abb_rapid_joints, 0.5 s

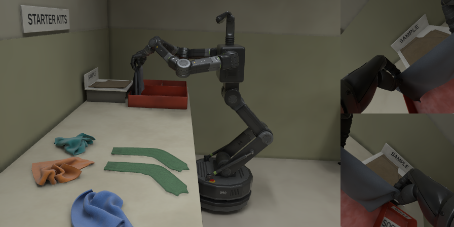R joints 85 23 -62 74 46 -74 39, 675 -105 262, 17 3 -98, 98 12 17, 2, tips 15 32 124, 21 49 125, 2 48 126, -13 47 122, -28 49 109. L joints 81 20 -55 76 40 -79 38, 672 104 263, 18 -1 -98, -98 9 -18, 4, tips 16 -32 125, 22 -51 126, 4 -51 127, -13 -47 122, -27 -49 109. Torso joints 283. Base. Camera 341 2279 602, 3 -96 -29, -100 -5 4
T_ROB_R: MoveAbsJ [85.3,22.6,-62.3,74.5,46.2,-74.4,39.1], vmax, fine, tool0;
T_ROB_R: g_MoveTo 1.8;
T_ROB_R: Set_thumb [15.3,31.6,124.4];
T_ROB_R: Set_index [21.3,48.8,125.2];
T_ROB_R: Set_middle [2.0,48.0,126.0];
T_ROB_R: Set_ring [-13.0,46.9,121.7];
T_ROB_R: Set_little [-28.0,49.0,108.8];
T_ROB_L: MoveAbsJ [81.3,20.1,-55.1,75.6,39.8,-79.1,37.6], vmax, fine, tool0;
T_ROB_L: g_MoveTo 4.3;
T_ROB_L: Set_thumb [15.8,-32.2,124.6];
T_ROB_L: Set_index [22.1,-51.4,126.0];
T_ROB_L: Set_middle [4.5,-51.5,126.6];
T_ROB_L: Set_ring [-12.5,-47.3,122.1];
T_ROB_L: Set_little [-27.3,-49.1,109.3];
Set_torso [282.6];
Set_base [0.0,0.0,0.0];

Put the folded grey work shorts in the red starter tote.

T_ROB_R: MoveAbsJ [83.5,23.3,-62.6,76.1,45.0,-73.6,40.3], vmax, fine, tool0;
T_ROB_R: g_MoveTo 0.0;
T_ROB_R: Set_thumb [18.9,67.8,108.3];
T_ROB_R: Set_index [18.6,29.3,115.0];
T_ROB_R: Set_middle [5.3,37.0,119.7];
T_ROB_R: Set_ring [-12.9,46.7,121.6];
T_ROB_R: Set_little [-27.8,48.9,108.7];
T_ROB_L: MoveAbsJ [79.5,20.7,-55.4,76.9,38.9,-78.4,38.5], vmax, fine, tool0;
T_ROB_L: g_MoveTo 0.0;
T_ROB_L: Set_thumb [19.4,-68.1,108.3];
T_ROB_L: Set_index [18.2,-29.2,115.2];
T_ROB_L: Set_middle [5.4,-38.9,119.7];
T_ROB_L: Set_ring [-12.4,-47.1,121.9];
T_ROB_L: Set_little [-27.3,-49.8,109.3];
Set_base [0.0,-0.2,0.0];
